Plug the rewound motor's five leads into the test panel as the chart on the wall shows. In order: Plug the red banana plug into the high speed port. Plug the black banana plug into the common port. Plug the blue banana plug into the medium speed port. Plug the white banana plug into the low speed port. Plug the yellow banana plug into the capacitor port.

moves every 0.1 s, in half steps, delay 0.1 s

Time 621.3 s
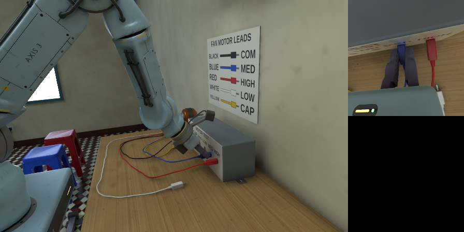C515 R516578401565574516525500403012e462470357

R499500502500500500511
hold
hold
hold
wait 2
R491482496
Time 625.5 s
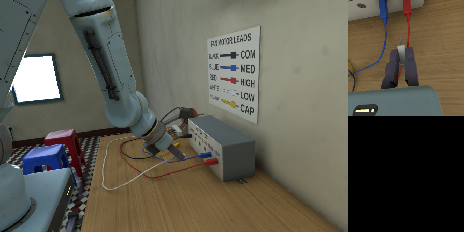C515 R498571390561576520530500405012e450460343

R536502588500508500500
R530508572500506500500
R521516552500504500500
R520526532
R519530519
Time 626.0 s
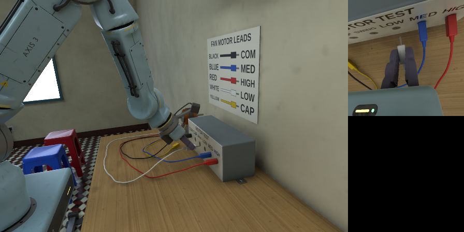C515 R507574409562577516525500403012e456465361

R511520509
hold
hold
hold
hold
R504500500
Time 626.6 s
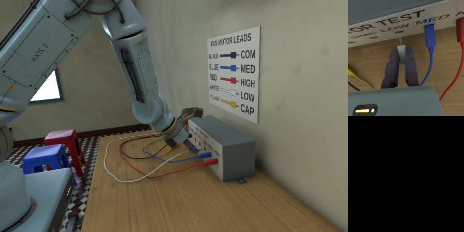C515 R508578411562577516525500403012e460469363

R508500503
R511502502
R509502501
R511500502
R509498504
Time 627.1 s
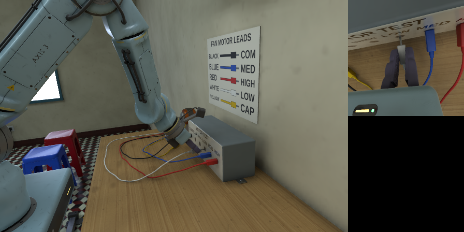C515 R510578411562577516525500403012e461470364

R514500504
R514502504
R516502505
R516502505
R518502505
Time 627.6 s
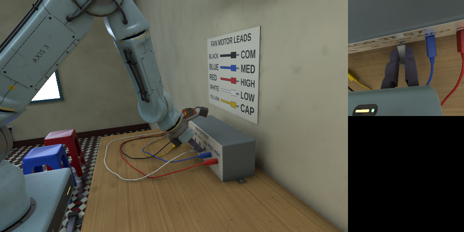C515 R512578412562577516525500403012e461470364

R520502506
R509502504
R503500502
R500500500
hold
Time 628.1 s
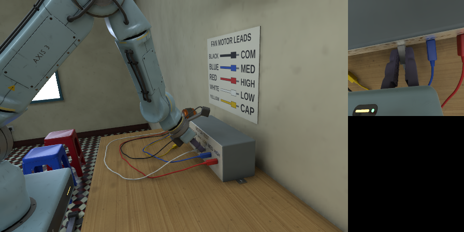C515 R514578412562577516525500403012e461470364

hold
R500500500500500500511
hold
hold
hold
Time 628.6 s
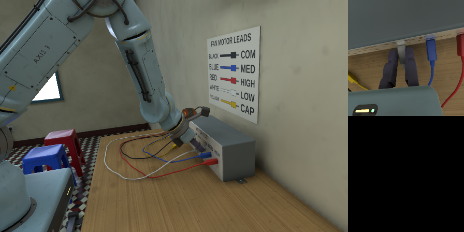C515 R514578412562577516525500403019e461470364

hold
hold
R492484497
R484468495
R481466500
R481476511500498500500
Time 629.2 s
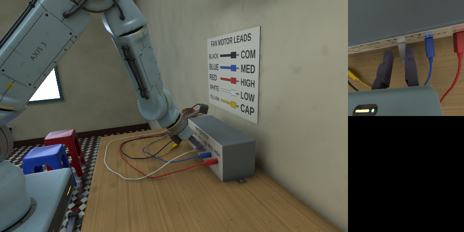C515 R512574411562576516525500403023e458467364

R477486528500490500500
R471494541501480498500
R472500546501474498500
R474502548501470498500
R471502548501466498500
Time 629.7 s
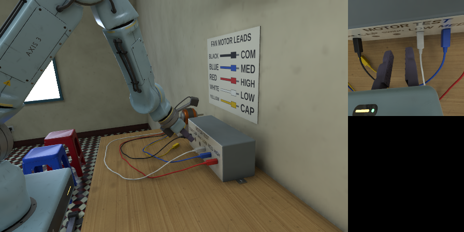C515 R505571419560576524537500407023e455465365

R471502548501466498500
R471502548501466498500
R471502548501466498500
R471504548501466498500
R471506548501466498500
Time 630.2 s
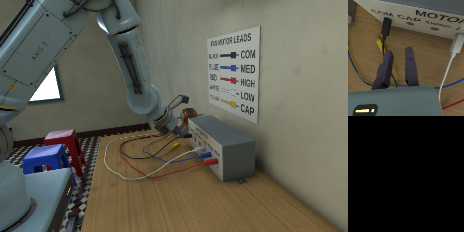C515 R498571432551575542564500423023e458467365

R472508546503466499500
R474510540503470499500
R485506524500482500500
R493502510
hold
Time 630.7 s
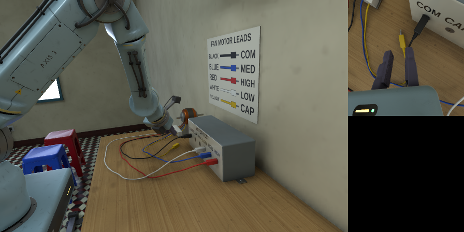C515 R491573443538574555582500443023e463472365

hold
R501514513
R503530528
R507542530
R511544519
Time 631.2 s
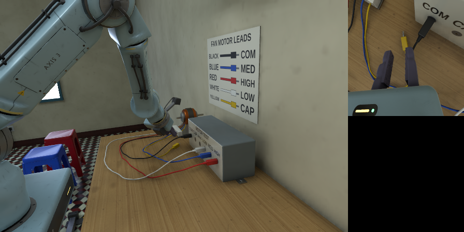C515 R491577446538574555582500443023e465475368

R512538510
R515532507
R509528504
R506526502503500499477
R501518503
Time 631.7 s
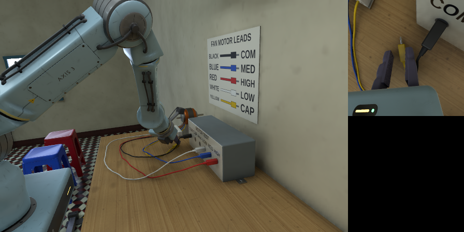C515 R494586450538574555582500443023e472484371

R499508502500502500500
R496502502
hold
hold
hold
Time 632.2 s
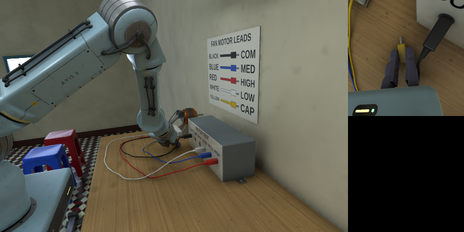C515 R494588450539574555582500442012e473487371

R500502500
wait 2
R498478499
R497454498499506502500
R498444499500520500500
R499450497500532500500
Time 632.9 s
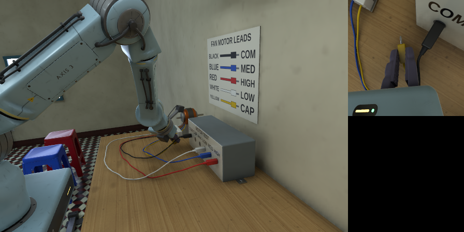C515 R494582450541574554580500440011e470482371

R502454494500536500500
R501458487498536499500
R509472475498538499500
R512484463500538500500
R518496454499538502500
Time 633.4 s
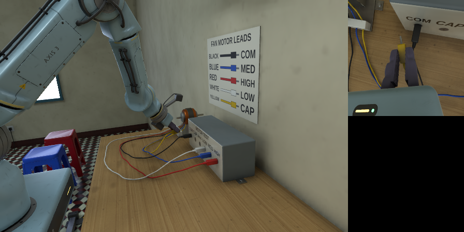C515 R495572445557574537555500416011e457469378

R517502451499538502500
R517510456500536500500
R517518459498532499500
R522528474498520499500
R522530488
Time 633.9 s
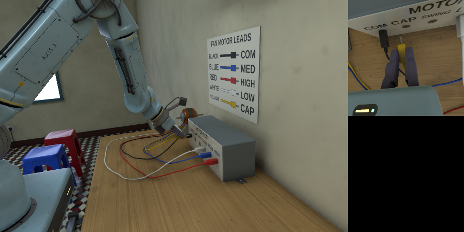C515 R500574434565574517526500403011e454468381

R515520495
hold
hold
hold
R504500500
R508498503
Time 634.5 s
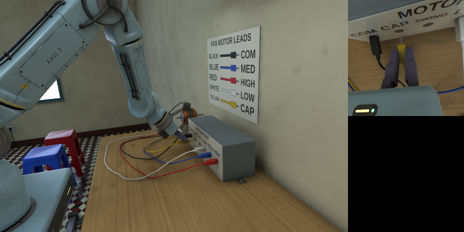C515 R502578433565574517525500403011e458471382

R511500502
R509500504
R511500502
R509500504
R514500504
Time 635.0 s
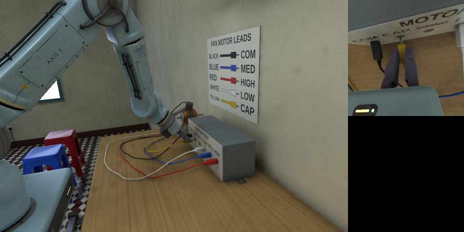C515 R505577433565574517525500403011e458472382

R514502504
R517502504
R517502504
R518502505
R520502506
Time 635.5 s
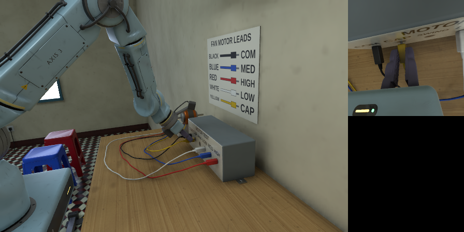C515 R507577434565574517525500403011e459472382

R511502502
R506502502
R502502501
R500502500
hold
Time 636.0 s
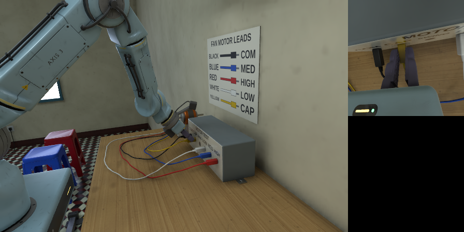C515 R508577434565574517525500403011e459473382

hold
R500500500500500500511
hold
hold
hold
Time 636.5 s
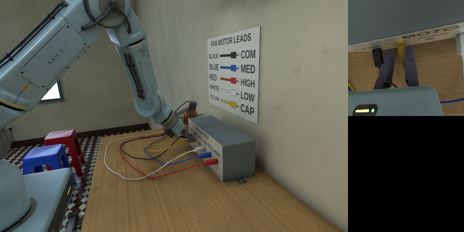C515 R508577434566573517525500403023e459473382

hold
hold
R493482496
R484460487500500500540e473468480
R477440473500500500540e458450466
R477432459500500500540
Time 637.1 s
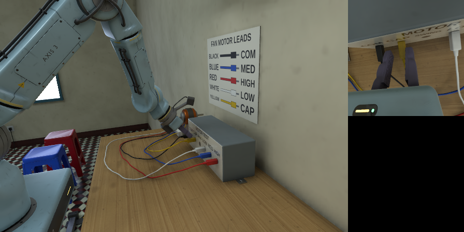C515 R505572432566573517525500403025e456469380

R479430448500500500540
R481434445500500500529
R487444451
R488456464
R494476480
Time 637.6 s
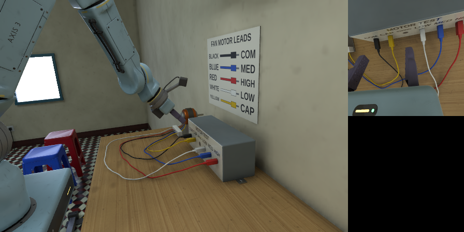C515 R500554419566573517525500403072e440454369

hold
hold
hold
hold
hold
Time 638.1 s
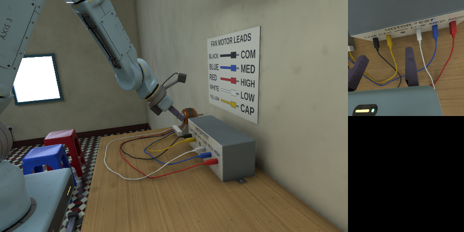C515 R500552417566573517525500403072e436452367

hold
hold
hold
hold
hold
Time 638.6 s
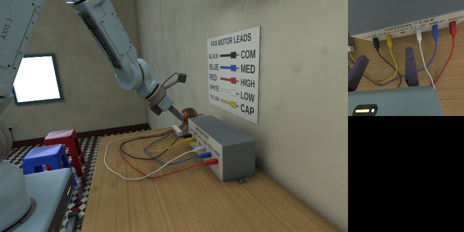C515 R500552417566573517525500403072e436452367

done
